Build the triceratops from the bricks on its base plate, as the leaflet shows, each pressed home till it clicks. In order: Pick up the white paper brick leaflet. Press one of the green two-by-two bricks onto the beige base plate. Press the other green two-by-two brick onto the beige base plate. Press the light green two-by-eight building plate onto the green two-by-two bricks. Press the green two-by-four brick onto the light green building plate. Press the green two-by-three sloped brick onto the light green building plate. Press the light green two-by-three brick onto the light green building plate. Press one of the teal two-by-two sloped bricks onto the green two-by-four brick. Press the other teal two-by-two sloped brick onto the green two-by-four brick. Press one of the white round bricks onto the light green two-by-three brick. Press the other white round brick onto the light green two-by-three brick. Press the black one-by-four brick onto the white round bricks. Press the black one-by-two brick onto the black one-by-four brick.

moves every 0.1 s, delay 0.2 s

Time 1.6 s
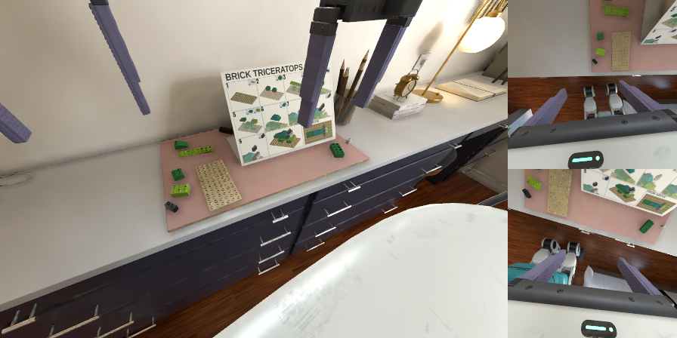C545 R535538322500600500587500550128e602489294 L443532305500600500587500550128e416479236

hold
B501500496
B504500484
B509500469
L501500501 B513499455
R501501501 B516499444
L501500501 B517499435
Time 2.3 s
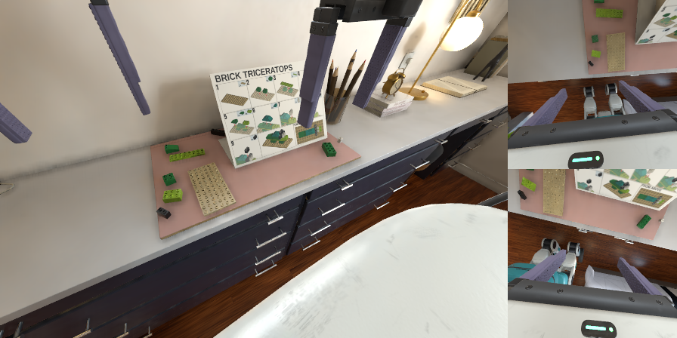C545 R535538322500600500587500550128e601489295 L443532305500600500587500550128e416479234

B519499431
B519499430
R500500500 B518499433
B516499440
B514499450
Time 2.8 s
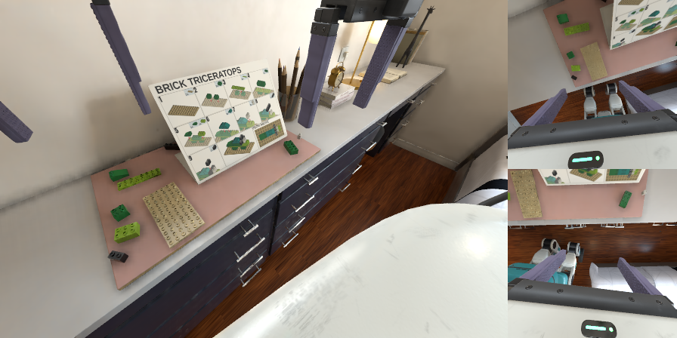C545 R535538322500600500587500550128e601490295 L443532305500600500587500550128e416479233

B510499462
B506500476
hold
R499499499 L499500498
hold
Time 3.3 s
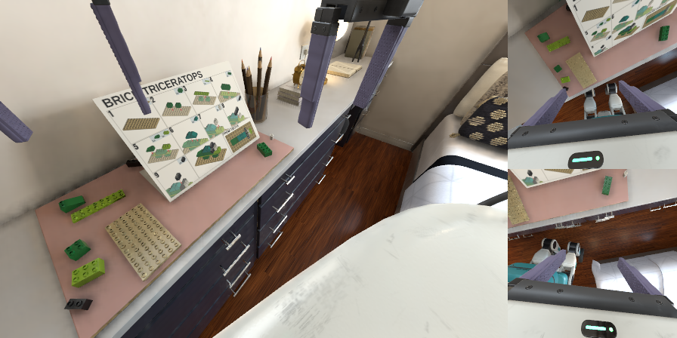C545 R535538322500600500587500550128e602490294 L443532305500600500587500550128e416479236

hold
L500500501
hold
hold
L499502501501501500460
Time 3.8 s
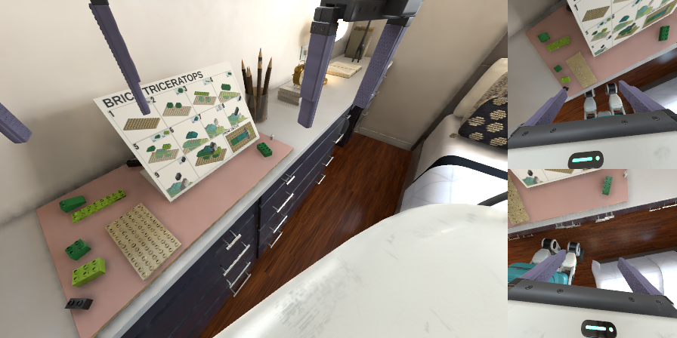C545 R535538322500600500587500550128e602489294 L443532305500600500587500550128e416479236

L493510508508505500460
L486519515517510499460
L481526520524514497500
L480529524527517495460
L481530525528518493468e449533465
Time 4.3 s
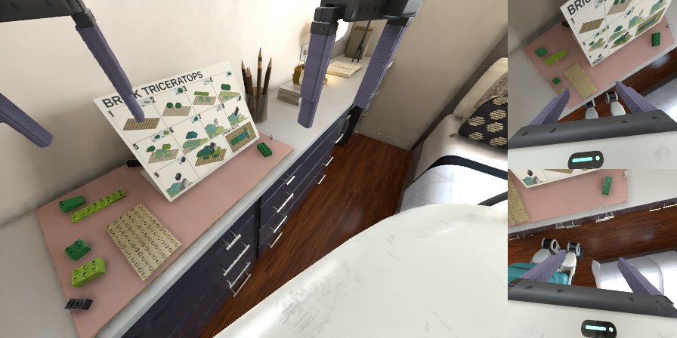C545 R535538322500600500587500550128e602489294 L439538310502598517591491539102e409481232

L482529524528518491500e452542466
L482529523528518489500e455554469
L483528522527517487500
L484525519524516487500
L485523517521515487500
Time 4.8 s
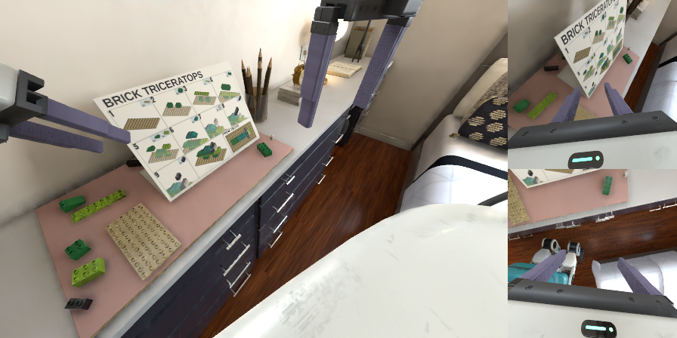C545 R535538322500600500587500550128e602489294 L430552322527578556595468500060e382501214

L484522516519513487500
L484521514518513486500
L486519512517512486500
L489516510514510488500
L493511507510507492500
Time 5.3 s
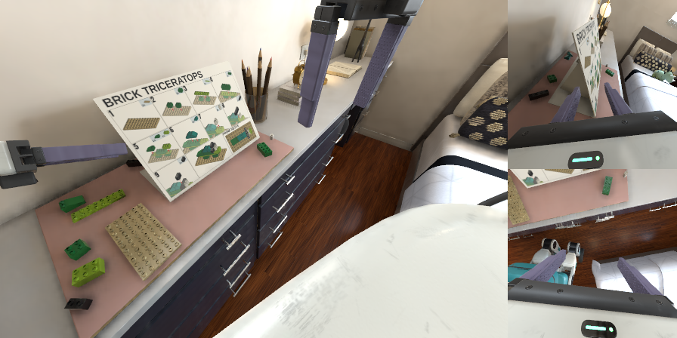C545 R535538322500600500587500550128e602489294 L420566331563538568576452456060e372536210

L497505503505504496500
hold
hold
hold
L500501500
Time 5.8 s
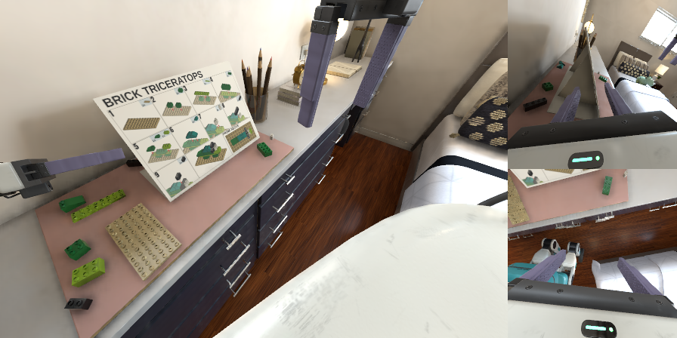C545 R535538322500600500587500550128e602489294 L418570334573522565566450444060e375551215

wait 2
L501501501e501504500
L508502507e504510505
L515504513e506512511
L519505516e507511514
L520505517e508512515
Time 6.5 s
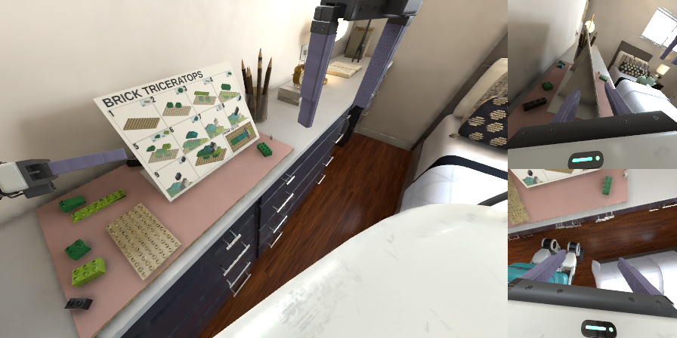C545 R535538322500600500587500550128e602489294 L418570334572523565566450444060e375553216

L521506518e509511515
L520506517500499500500e510513516
L517505515e508508512
L513503511
L507501506
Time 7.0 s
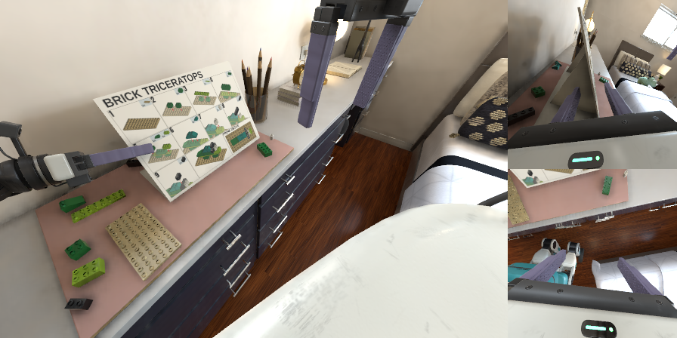C545 R535538322500600500587500550128e602489294 L429573343572523565566450444060e380560225

hold
hold
L500500500500500500460
L500500500500500500460
L500500500500500500460
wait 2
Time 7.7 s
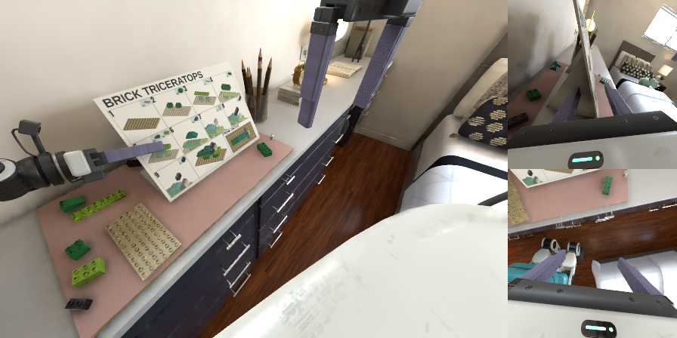C545 R535538322500600500587500550128e602489294 L434574347572523566566450444060e382561228

L500500500500500500460
L500500500500500500477
hold
hold
L499501500500500500500
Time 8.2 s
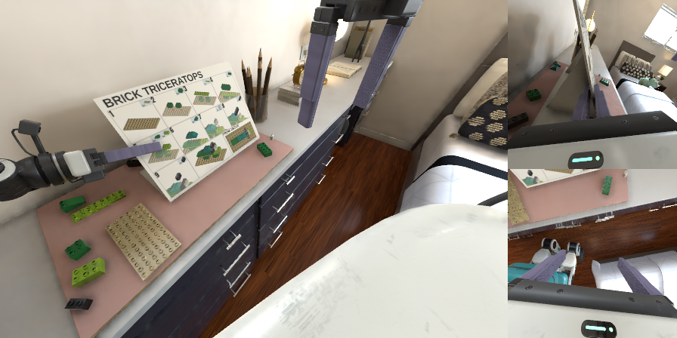C545 R535538322500600500587500550128e602489294 L434574347572523566566450444011e382561228

L499500500
L499490500
L499478500
L500468499
L500465498
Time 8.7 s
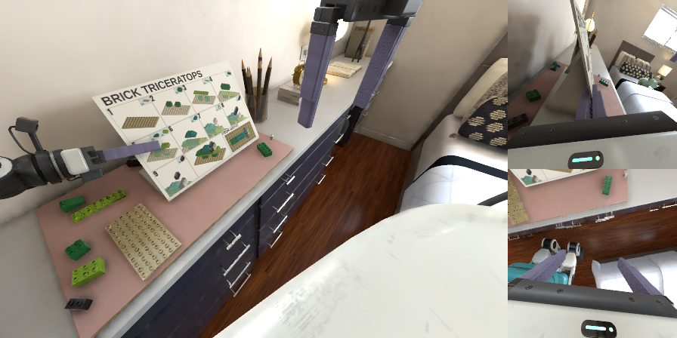C545 R535538322500600500587500550128e602489294 L434572347572524565567450445003e382560228

L498459493e494484496
L496452488503500498500e491477491
L496448485e492478490
L496448485e494480491
L495448483e494478490
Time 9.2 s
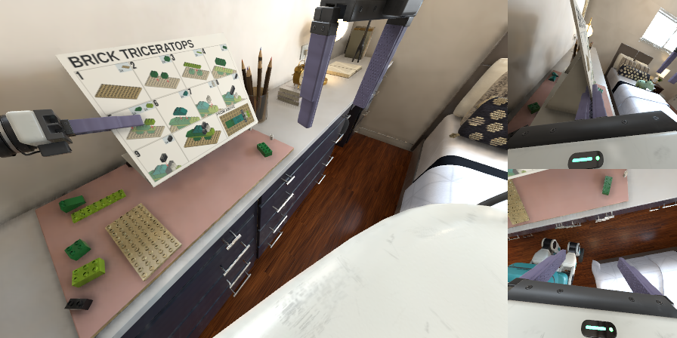C545 R535538322500600500587500550128e602489294 L433553344572524565567450445003e378549226

L494449480e494479487
L491456472502498498500e493483478
L488465464502495498500e490490464
L485477457502493499500
L484487452502493499500
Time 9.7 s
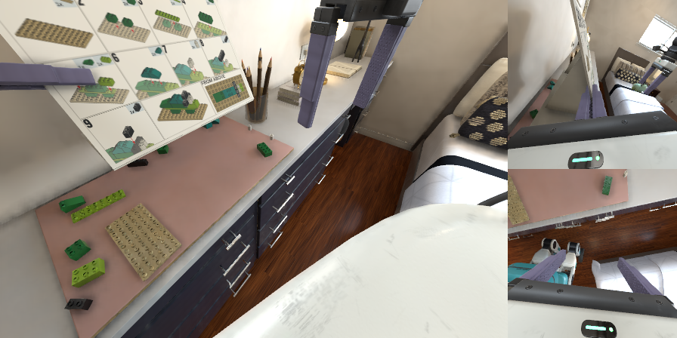C545 R535538322500600500587500550128e602489294 L428525331570523567568450446003e374536218

L483494451501493499500
L483495451501493499500
L483495450502493499500
L483496450501492499500
L482496451501492499500
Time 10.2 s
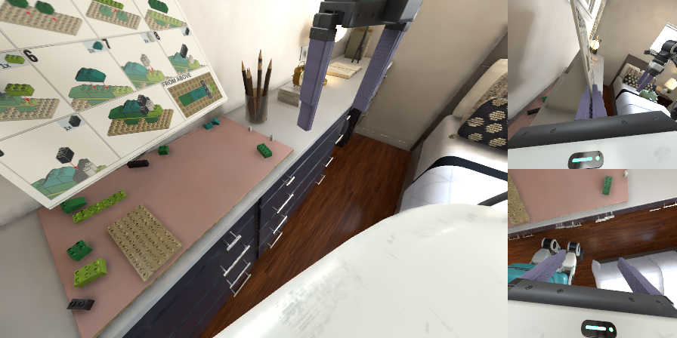C545 R535539322500600500587500550128e602490294 L419520304559523578575450457003e372536187

L482495451501492499500e524501443
L482495451501492500500e528504447
L482495450501492500500e532506450
L482495450502492499500e537506453
L481495450502492499500
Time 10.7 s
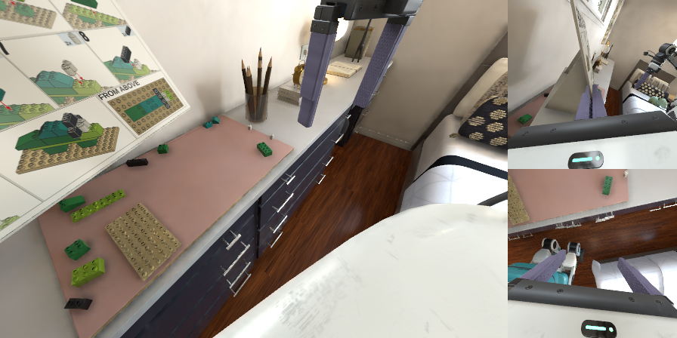C545 R535537322500600500587500550128e602489294 L409517277546523586581450470003e383535155

L481496452502492500500
L483495455502493500500e532518476
L487496465502494499500e523519485
L490497476502496500500e514516492
L495497488502498500500e505509499
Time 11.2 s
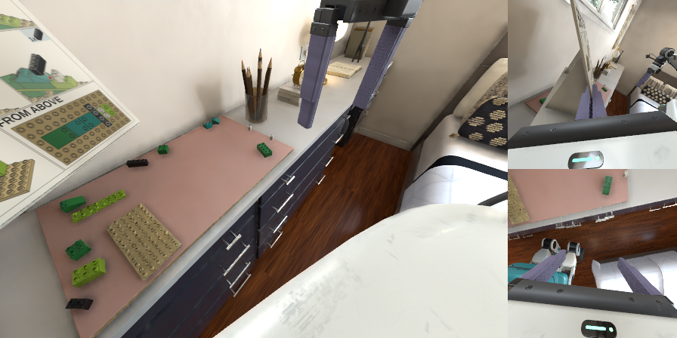C545 R535538322500600500587500550128e602489294 L400515251533523592585450483003e403541134

L498498496
hold
hold
hold
hold
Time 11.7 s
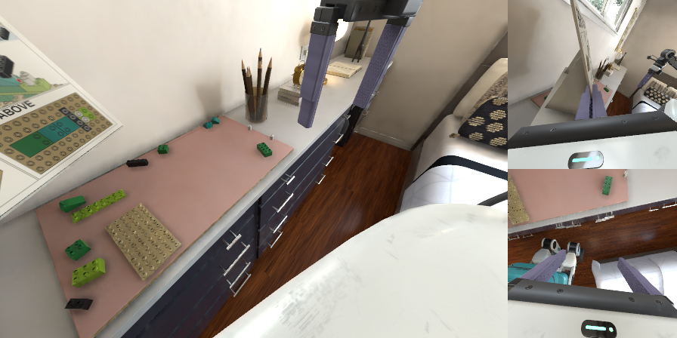C545 R535538322500600500587500550128e602489294 L398515246530522593585449485003e407545131

L500498500
hold
L500498500
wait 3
B500500502
B500500509
B500500518
L500499500502500500500 B500500528
R499500500 L500499499 B500500537
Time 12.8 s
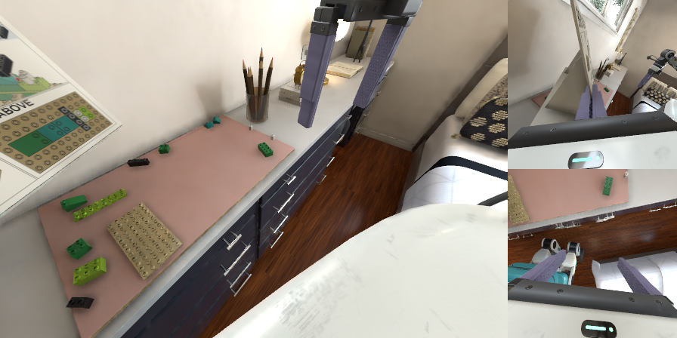C545 R535538322500600500587500550128e602489294 L398515246530523593585450485003e407545131

B500500545
B501500552
B501500559
B500500566
L500498499 B500500571
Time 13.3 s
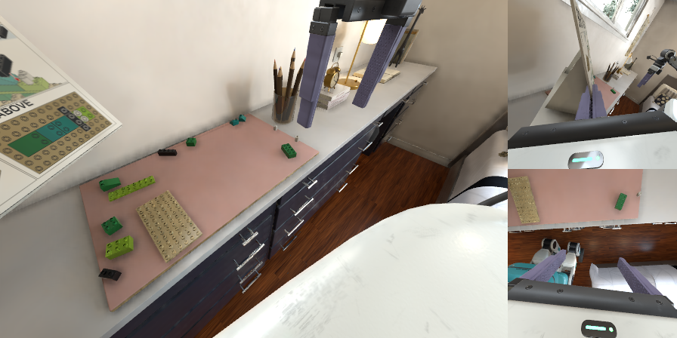C545 R535538322500600500587500550128e602489294 L398515246530522593585450485003e407545131

B501500574
B501500577
B500500579
B500500579
B501500578
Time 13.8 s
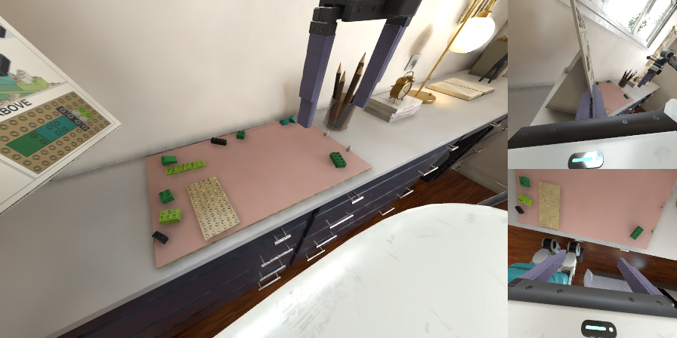C545 R535538322500600500587500550128e602489294 L397515246530522593585450485003e407545131

B501500577
B500500574
L500499500 B500500569
B501500564
B501500559
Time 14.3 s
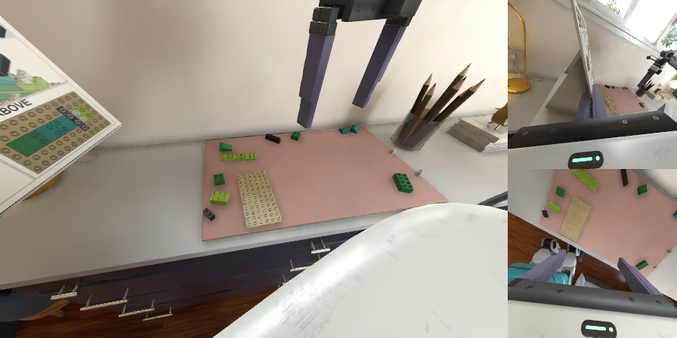C545 R535538322500600500587500550128e602489294 L397515246530522593585450485003e407545131

B500500552
B500500544
B500500535
B500500526
L501499501 B500500517
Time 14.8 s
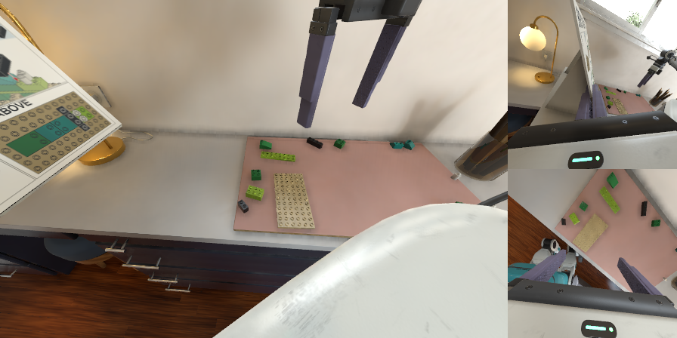C545 R535538322500600500587500550128e602489294 L397515246530522593585450485003e407545132

R501500500 L501499501 B500500508
R501500500
hold
L500498500
hold
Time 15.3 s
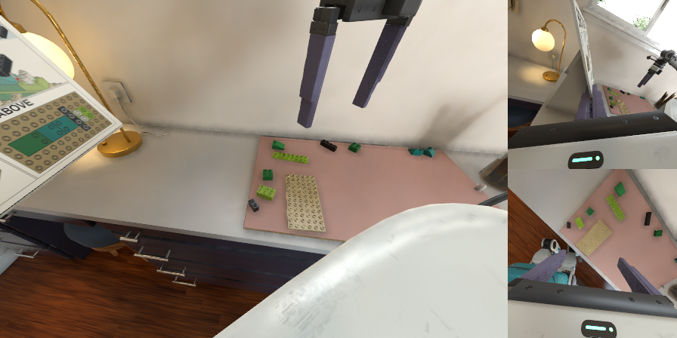C545 R535538322500600500587500550128e602489294 L398515246530522593585450485003e407545131

hold
R494514506500504500460 L500499500
R487529513500508500460
R482542520500511500460
R479549523500513500500 L500499500
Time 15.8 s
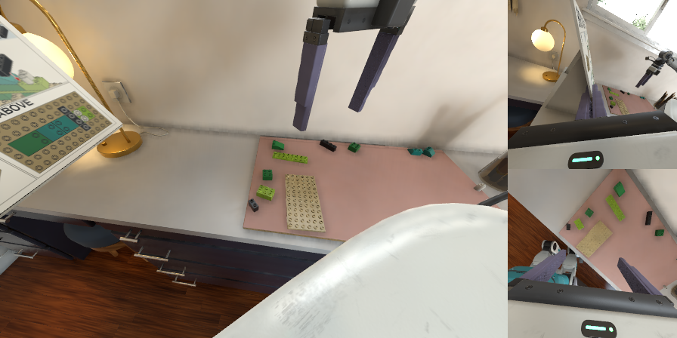C545 R533542324500600500589500546128e601489295 L397515246530522593585450485003e407545132

R477553524501514501460
R477553525501515501460
R477553525501515501470
R477552525501515501500e471510527
R478549523501514501500e475519529
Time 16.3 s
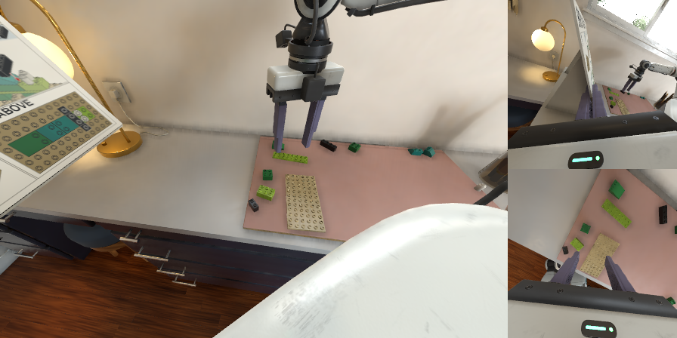C545 R521570337501600499598499522055e590489305 L397515246530522593585450485003e407545131

R480544521501512501500e480525528
R485534516501509501500e486520520
R491523510501506502500
R495511505
hold
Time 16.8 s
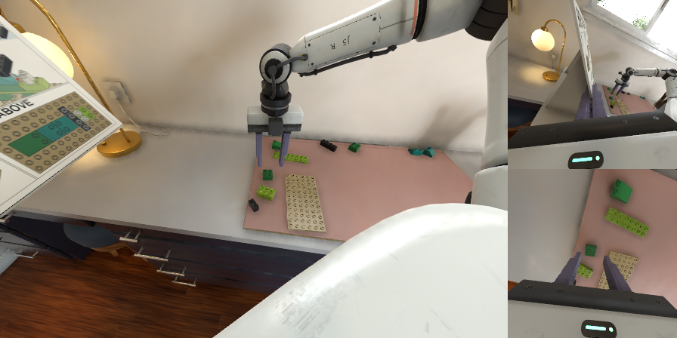C545 R512592347501600499600499501054e576498319 L397515246530522593585450485003e407545131

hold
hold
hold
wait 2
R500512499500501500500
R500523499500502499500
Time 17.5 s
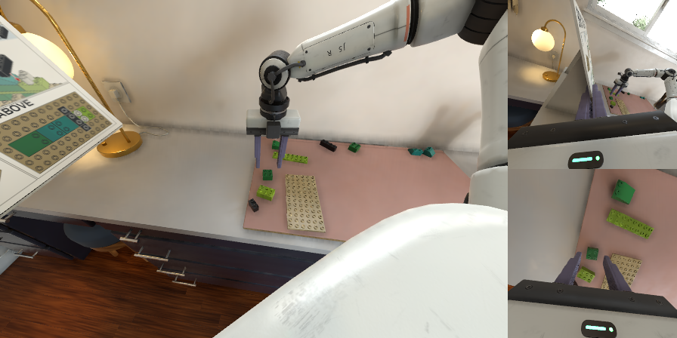C545 R511595348500600500600500499054e575499320 L397515246530522593585450485003e407545131

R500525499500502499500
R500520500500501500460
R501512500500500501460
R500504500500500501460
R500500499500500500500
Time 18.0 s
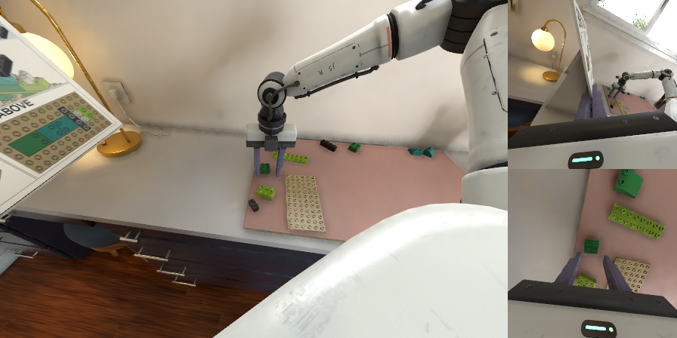C545 R511605348500600500600500497054e572502323 L397515246530522593585450485003e407545131

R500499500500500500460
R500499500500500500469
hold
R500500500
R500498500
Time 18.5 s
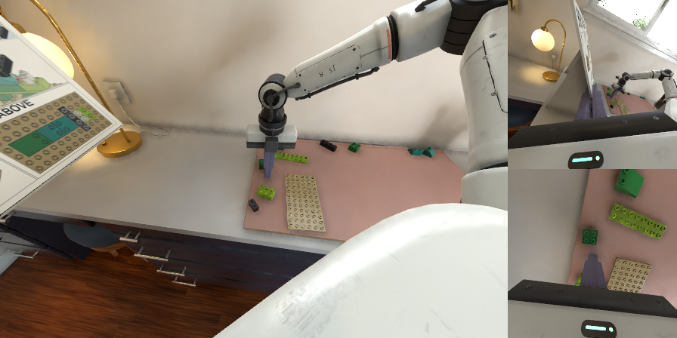C545 R511605348500600500600500497000e572502323 L397515246530522593585450485003e407545131

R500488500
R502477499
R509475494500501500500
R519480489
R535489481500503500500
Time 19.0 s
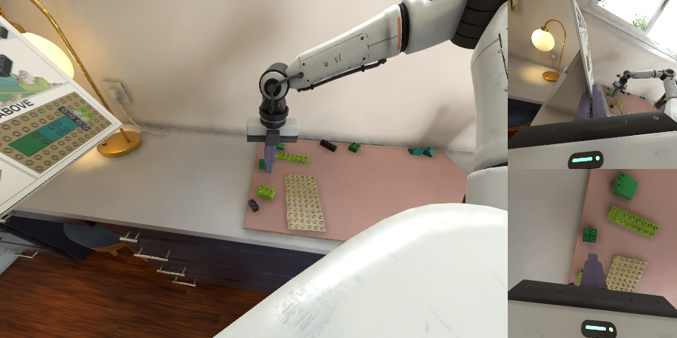C545 R512599347500600500600500497000e574500322 L397515246530522593585450485003e407545131

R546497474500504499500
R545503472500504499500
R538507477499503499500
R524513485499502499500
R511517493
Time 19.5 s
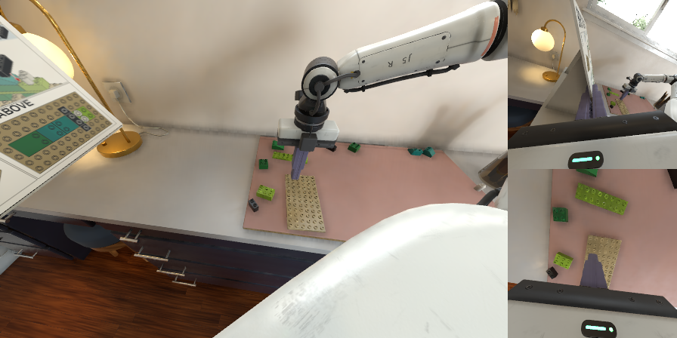C545 R529595337500600501600500491000e596502311 L397515246530522593585450485003e407545131

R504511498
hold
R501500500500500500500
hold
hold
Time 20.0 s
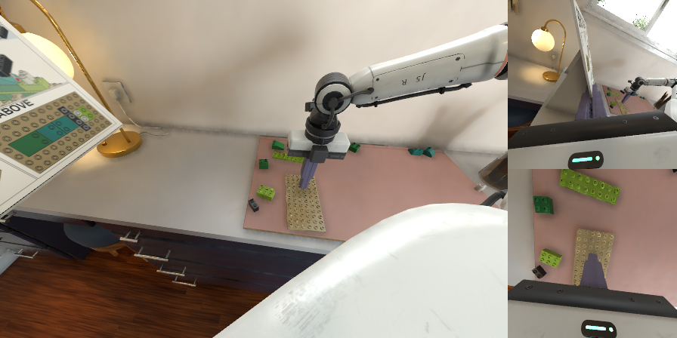C545 R536601332500600500599500490000e602506308 L397515246530522593585450485003e407545131

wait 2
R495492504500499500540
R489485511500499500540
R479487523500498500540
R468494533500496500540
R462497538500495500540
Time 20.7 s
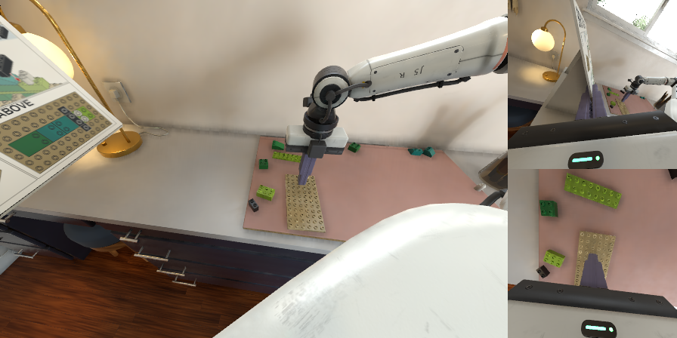C545 R534597335500600500600500490000e600504309 L397515246530522593585450485003e407545131

R462497539500495500524 L500499500
R465496536501496501500
R470497531501496501500
R478500522
R486502515501499501500
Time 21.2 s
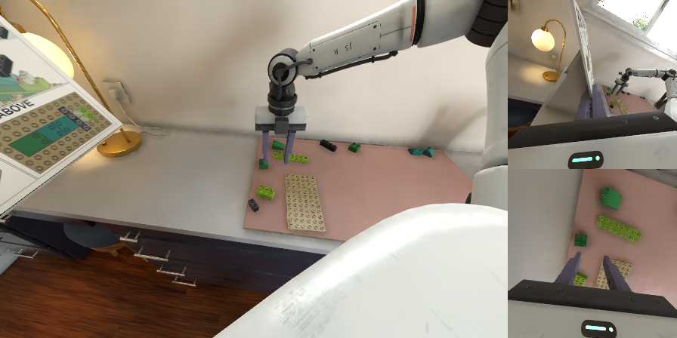C545 R515595354501600499600499498054e576500321 L398515246530522593585450485003e407545131

R494501508501499501500
hold
R500500500
hold
hold
